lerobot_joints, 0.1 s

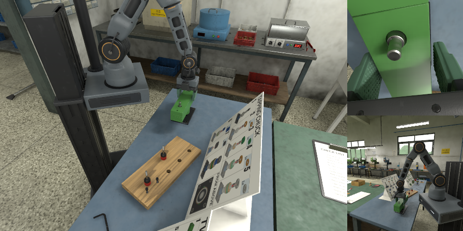R joints 20 27 133 0 20 -75, 365 -109 100, 0 0 -100, 82 -57 0, 66. Torso joints 587. Base. Camera 80 -898 645, 21 75 -63, 97 -26 1
{"j1.pos": 19.6, "j2.pos": 27.3, "j3.pos": 132.7, "j4.pos": -0.1, "j5.pos": 20.0, "j6.pos": -74.5, "grip.pos": 70, "t1.pos": 586.6, "forward.pos": 0.0, "left.pos": 0.0, "turn_left.pos": 0.0}

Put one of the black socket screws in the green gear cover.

{"j1.pos": 19.6, "j2.pos": 27.3, "j3.pos": 132.7, "j4.pos": -0.1, "j5.pos": 20.0, "j6.pos": -74.5, "grip.pos": 75, "t1.pos": 586.6, "forward.pos": 0.0, "left.pos": 0.0, "turn_left.pos": 0.0}
